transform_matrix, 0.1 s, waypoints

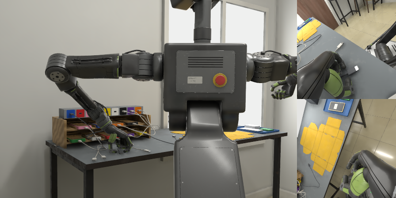R 470 -420 266, -3 91 -42, 55 -33 -77, 8, tips 17 30 107, 18 64 108, 6 44 74, -10 40 66, -21 39 59. L 215 332 -5, -16 -6 -98, -35 94 0, 15, tips 18 -25 106, 18 -68 107, 6 -43 74, -10 -40 66, -21 -39 59. Base. Camera -1056 143 303, 100 5 -5, 5 -100 1
right matrix: 0.834 0.551 -0.034 0.470 0.255 -0.330 0.909 -0.420 0.489 -0.767 -0.416 0.266; gripper: 0.008; thumb: 0.017 0.030 0.107; index: 0.018 0.064 0.108; middle: 0.006 0.044 0.074; ring: -0.010 0.040 0.066; little: -0.021 0.039 0.059
left matrix: -0.922 -0.350 -0.164 0.215 -0.345 0.937 -0.058 0.332 0.174 0.003 -0.985 -0.005; gripper: 0.015; thumb: 0.018 -0.025 0.106; index: 0.018 -0.068 0.107; middle: 0.006 -0.043 0.074; ring: -0.010 -0.040 0.066; little: -0.021 -0.039 0.059
base: 0.000 0.000 0.000

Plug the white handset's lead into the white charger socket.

right matrix: 0.835 0.549 -0.035 0.470 0.255 -0.330 0.909 -0.420 0.488 -0.767 -0.416 0.266; gripper: 0.009; index: 0.018 0.063 0.108; middle: 0.006 0.044 0.075; ring: -0.010 0.041 0.065
left matrix: -0.922 -0.349 -0.166 0.215 -0.344 0.937 -0.060 0.332 0.177 0.002 -0.984 -0.008; gripper: 0.014; thumb: 0.017 -0.028 0.106; index: 0.017 -0.066 0.108
